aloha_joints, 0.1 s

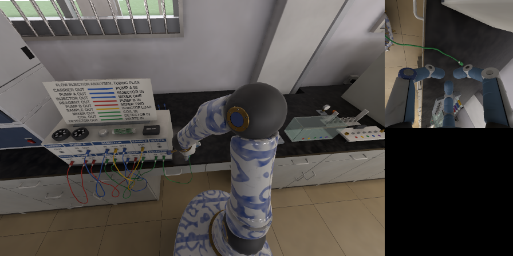R joints -2 17 30 135 -75 30 114, 449 122 116, 46 -14 -88, 84 -26 48, 20, tips 0 -18 133, 16 9 133, -16 9 133. Torso joints 543. Base. Head -5 47. Camera 20 144 747, 68 -6 -73, -9 -100 0
[-0.041, 0.303, 0.528, 2.356, -1.308, 0.530, 1.991, 0.14, 0.000, -0.018, 0.133, 0.016, 0.009, 0.133, -0.016, 0.009, 0.133, 0.543, 0.000, 0.000, 0.000, -0.086, 0.821]

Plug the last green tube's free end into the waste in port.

[-0.003, 0.366, 0.478, 2.295, -1.354, 0.540, 2.020, 0.14, 0.000, -0.018, 0.133, 0.016, 0.009, 0.132, -0.015, 0.009, 0.133, 0.543, 0.000, 0.000, 0.000, -0.087, 0.821]
